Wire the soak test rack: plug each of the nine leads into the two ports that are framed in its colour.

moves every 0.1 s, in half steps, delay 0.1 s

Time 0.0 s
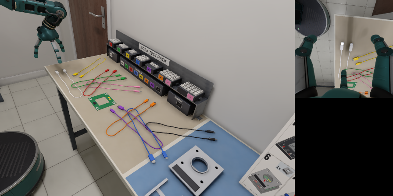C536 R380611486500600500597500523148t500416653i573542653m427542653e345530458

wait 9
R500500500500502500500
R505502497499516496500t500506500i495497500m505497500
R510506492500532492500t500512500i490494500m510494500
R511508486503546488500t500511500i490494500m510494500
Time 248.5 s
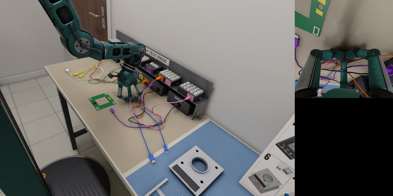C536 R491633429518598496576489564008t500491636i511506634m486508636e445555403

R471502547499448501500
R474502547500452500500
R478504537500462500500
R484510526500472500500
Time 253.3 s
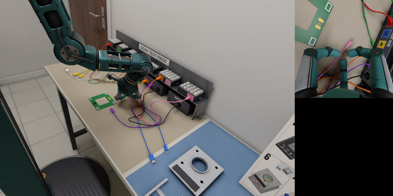C536 R488630432497583556578467553021t500481637i517510637m484509637e442558392

hold
R500500500
R500500503497498500500t500501499i499499499m501499499
R499502510499492501500t500504498i496498498m504498498
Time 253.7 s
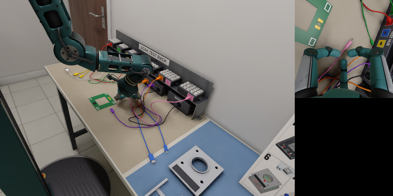C536 R488630432497583556579467552021t500481637i517510637m484509637e443558392

R496504518497486503500t500501500i499500500m501500500
R496506527494480506500t500502499i498499499m502499499
R496510530494480506500t500500501i500500501m499500501
R498514523496486504500t500501500i499499500m501499500
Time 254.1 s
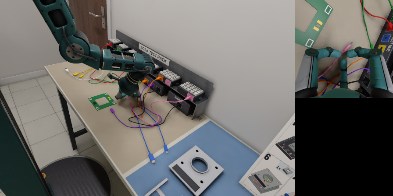C536 R487631436490584553574471560017t500483636i515508636m486508636e447556395

R497516511497492503500t500500501i500500501m499500501
R499514504
R500512500
hold
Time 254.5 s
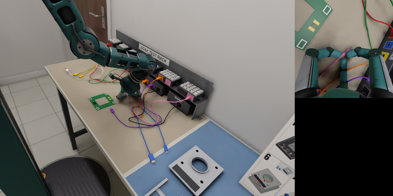C536 R486634439484585551570474566016t500483636i514508636m486508636e452554398

hold
R500504500500500500500t500502500i499499500m501500501
Rt500505500i496497500m504498501
Rt500505500
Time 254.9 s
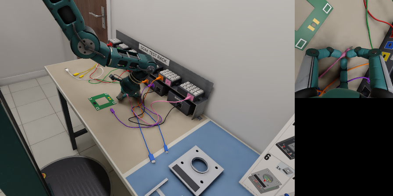C536 R487635439484585551570473566014t500484637i514508637m487507636e452554398

R497504500t500505500i496497500m504498500
Rt500505500i495497500m505497500
Rt500505500
Rt500502498i497498498m503498498
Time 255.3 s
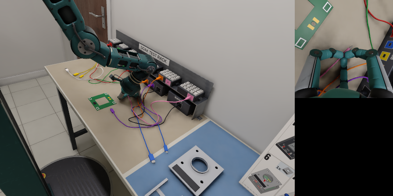C536 R487635439485585551570473566005t500490637i509505637m490506638e452554398

Rt500506495i493496495m508495493
Rt500509493i490494493m512493490
Ri491495494m512493490
R497496500
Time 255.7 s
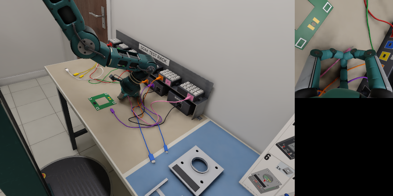C536 R487635439485585551570473566001t500491637i506503634m491505637e452554398

R496486502
R499478501i493496495m510494492
R500476500t500507496i494497497m509495494
R500480500
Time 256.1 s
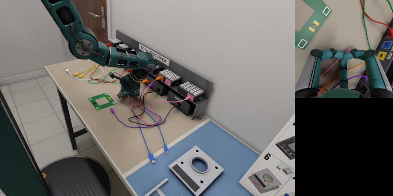C536 R486632439484585551570473566001t500491637i506503634m491505637e451555398

R500486500t500507495m509495493
R500492500
hold
hold
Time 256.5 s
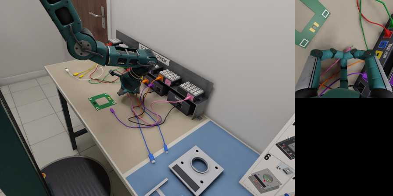C536 R486629439484585551570473566000t500491638i506503635m491505638e450555397

hold
R500490494504514496500
R501480487507530490500
R500470480508546489500i493496495m510494492
R504462476507556490500i494497496m509495493
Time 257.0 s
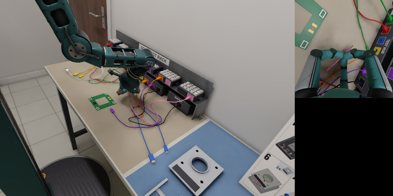C536 R487627438493584554576469558000t500491638i506503635m491505638e444557394

R512458470506560494500i494496495m510494492
R525456468504562498500t500508494i493496495m511494491
R544458462503562503500m510494492
R561458456502562504500t500507495i494497496m509495493
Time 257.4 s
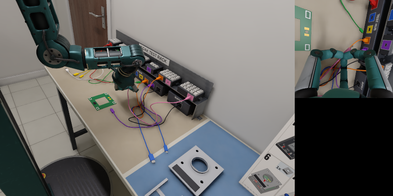C536 R490618432521581554591464519000t500491638i506503635m491505638e431560388

R571456455502562507500
R573460459502560507500
R580474480504548504500
R585492504506534500500
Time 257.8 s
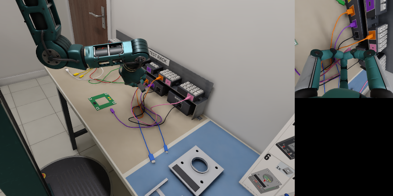C536 R505608422540582541591468475000t500491638i506503635m491505638e433559387

R580504518506520500500
R564510526506510500500t500508494i493496495m510494492
R547510526t500509494i492495494m511494491
R530506521t500510493i491495493m512493490
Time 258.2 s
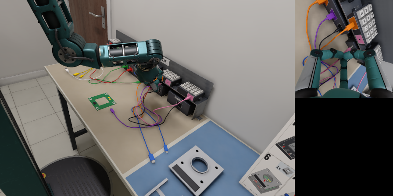C536 R522608424546581536586470458000t500491638i506503635m491505638e445557389

R514502511t500508494i493496495m511494491
Rt500507495i494497496m509495493
R500500500501500499500
hold
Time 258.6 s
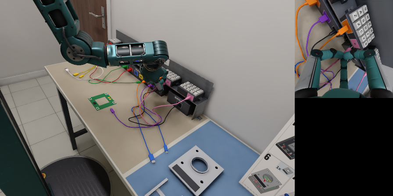C536 R526609427546581537586470458000t500491638i506503635m491505638e450556390

hold
R503500503500502500500
R507502507500504500500
R509500508
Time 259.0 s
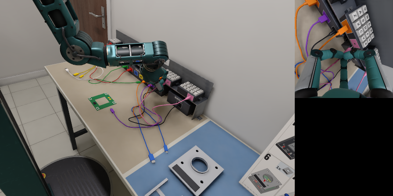C536 R527609427547580537585470457000t500491638i506503635m491505638e449556390

R507500507
R507500504
R506500503
R503500503
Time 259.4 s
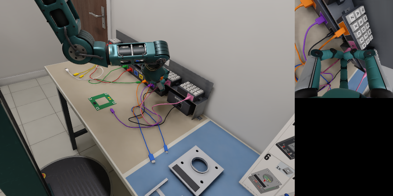C536 R529610429547580536585470456000t500491638i506503635m491505638e451555390

hold
hold
R506498506
R511498508
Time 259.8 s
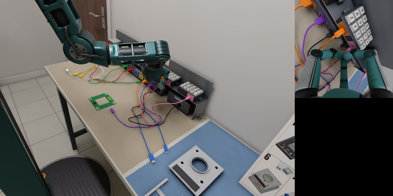C536 R529610429547580536585470456000t500491638i506503635m491505638e451555390

R514498511i493496495m510494492
R516498512500500500500t500509494m511494491
R516500512t500509493i492495494m512493490
R520498514t500510493
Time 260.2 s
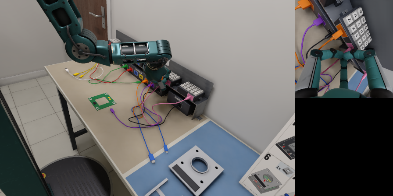C536 R530610430547581536585471456000t500491638i505503635m491505638e453554391

R523496516
R526496519i491495494
R524498518
R519498512
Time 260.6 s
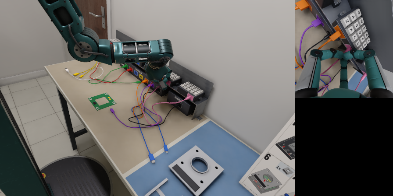C536 R531609431546581536585471456001t500491637i505503635m491505638e455553392

R511500508
R506502503
R500502500
R497502497
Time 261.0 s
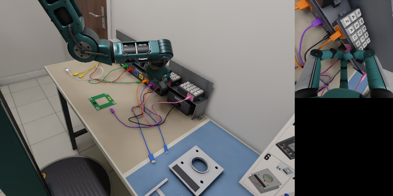C536 R531609431547581536585470456000t500491637i505503635m491505638e455554392

R496502496
hold
Ri491495493
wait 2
R496502496t500506494i495497495m508495492
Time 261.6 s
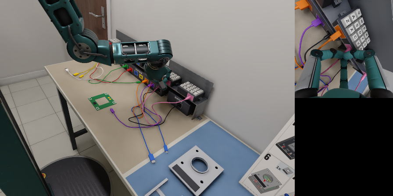C536 R531609431547580536585470456000t500491638i505503635m491505638e454554391

R494502494t500498497i503502499m500500496
R491502492t500493499i508505501m495503498
R487500490t500492500i509505502m494504500
R484496488
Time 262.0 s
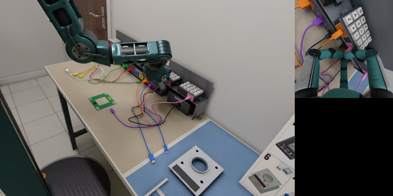C536 R530610430547581536585470456008t500487636i510506635m489506635e453555391

R478490485t500498500
R468478475
R461468468
R473476479
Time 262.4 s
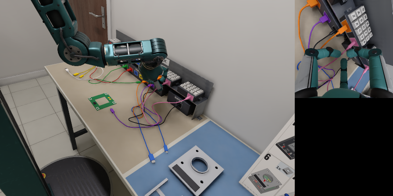C536 R524606425547581536585470456017t500483636i515508637m486508637e448556389

R490492493
hold
hold
hold
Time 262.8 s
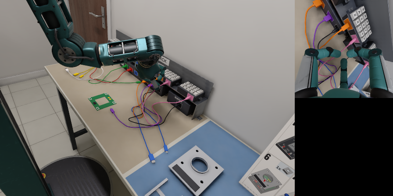C536 R522604423547580536585470456017t500483636i515508637m486508637e444557388

hold
R475500512500492500500
R448502522500482497500
R426502534500474497500
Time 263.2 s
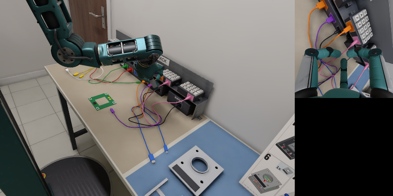C536 R518604425546580538586470460017t500483636i515508637m486508637e443558388

R412502543500470497500
R405502547500466497500
R403504546501466499500
R405508544501466499500
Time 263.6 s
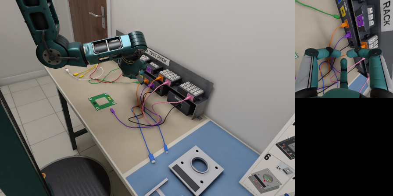C536 R499605435538580547593468480017t500483636i515508637m486508637e431560388

R408514544500464500500
R408518544500464500500
R408522544501464501500
R408522544500464503500
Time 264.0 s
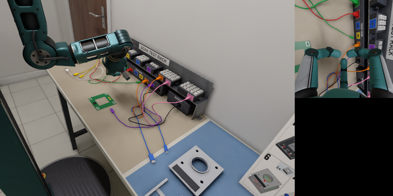C536 R478608445525579556594467505017t500483636i515508637m486508637e422560386

R409524543499464501500
R409524543499464501500
R408524544500464503500
R409522546500464503500
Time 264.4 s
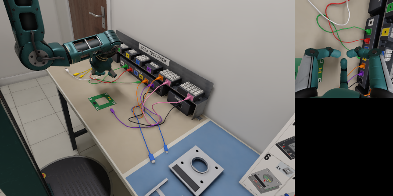C536 R457613454508580559590468530017t500483636i515508637m486508637e419560382

R409522546499464501500
R409522546499464501500
R409524546500464503500
R409524546500464503500
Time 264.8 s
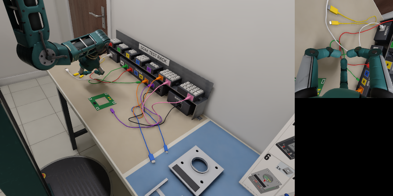C536 R437618464492581558579469554017t500483636i515508637m486508637e421560383

R409522546500464503500
R410522547499464501500
R412522546499466501500
R420520543500470503500
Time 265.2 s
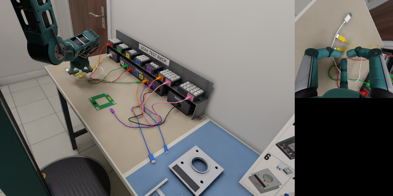C536 R417623474477581553562470573017t500483636i515508637m486508637e425560391

R433518535500474503500
R451516525500480500500
R466514518500486500500
R483508509
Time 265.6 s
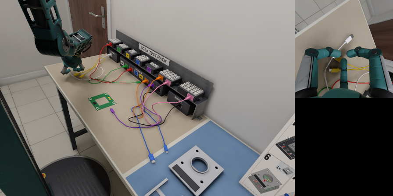C536 R403628480467581548548471582017t500483636i515508637m486508637e425558402

hold
hold
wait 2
R493502507
R485506516500498500500
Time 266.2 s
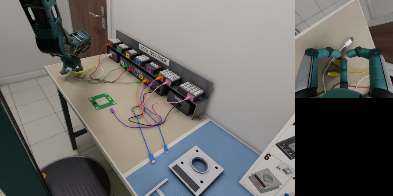C536 R402628481466581548547471583017t500483636i515508637m486508637e425558405

R476510525
R472514526
R478518520
R489518512500498500500
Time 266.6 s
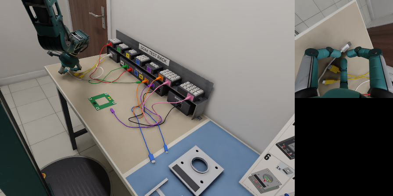C536 R397630485466581547546471584017t500483636i515508637m486508637e424556410

R496516504
R499512501
R499508499
hold
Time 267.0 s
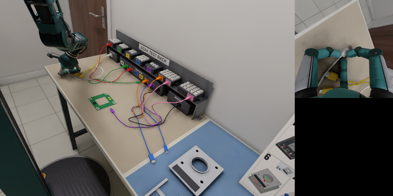C536 R395634487465581547546471584017t500483636i515508637m486508637e423555414

hold
R500504500t500505500i496497500m504498500
hold
Rt500505500i496497500m504498500
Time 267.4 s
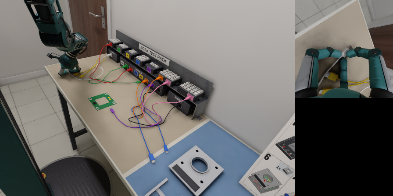C536 R395634487466581547546470584013t500486636i513507637m487508636e423555414

R499504499t500504500i495497500m504498500
Rt500504500m504498500
Rt500504500i495497500m504498500
Rt500501498i497498497m503498497
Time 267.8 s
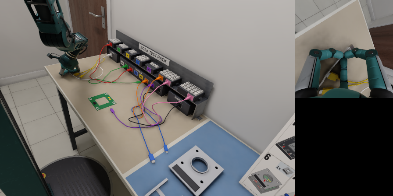C536 R396634487466581547545470584005t500490637i509505637m490506637e423555414

Rt500503497i495497496m505497496
Rm505497495
R499502499i498499499
R499494499t500503498i497498498m505497497
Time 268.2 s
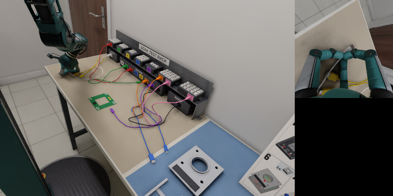C536 R395634487466581547546470584002t500490636i506503635m491505636e423555414

R500486500t500504498i496498498
R500478500t500504497i496498497m506496496
R501476499t500505497i495497497m507496495
R500480500i495497496
